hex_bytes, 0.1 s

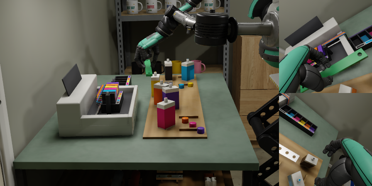R 179 284 1889, 1 100 0, -100 1 9, 63, tips 15 8 124, 23 86 126, 6 86 125, -10 40 66, -22 39 59. L 16 351 1514, -2 100 8, 100 2 5, 18, tips 15 -29 124, 24 -62 126, 6 -62 125, -10 -42 56, -22 -42 51. Base. Camera 528, -1 29 96, 100 4 0

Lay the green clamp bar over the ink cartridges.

80080080080080080058A8008008008008008008008008008008008008008008007766F97EE8097E6833F5B800800800800800800800800800800800800800800800800800800
